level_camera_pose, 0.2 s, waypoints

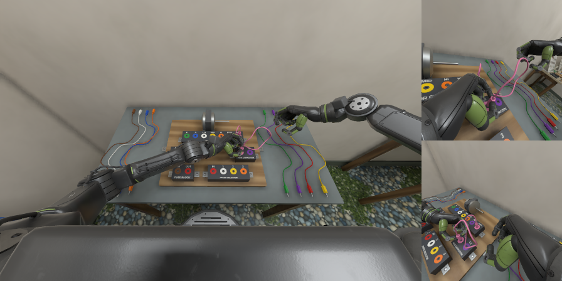R 260 432 342, -54 80 -25, -41 1 91, 11, tips 17 28 106, 18 65 107, 6 43 74, -10 40 66, -21 39 59. L 134 515 299, 85 48 -22, -25 -1 -97, 2, tips 17 -34 106, 20 -57 109, 7 -45 62, -10 -44 55, -22 -42 50. Base. Head 0 56. Camera 582, 0 83 56, 100 0 0
R565608335446580475459501591011t500500500i500500500m500500500r500500500l500500500 L534629325585548478475499403002t500500500i500500500m500500500r500500500l500500500 B500500500 E500500

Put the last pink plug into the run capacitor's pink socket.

R565608336446580475459501591011l501500500 L534631325585548478475499403000t503480489i503519488l501501501 E500499
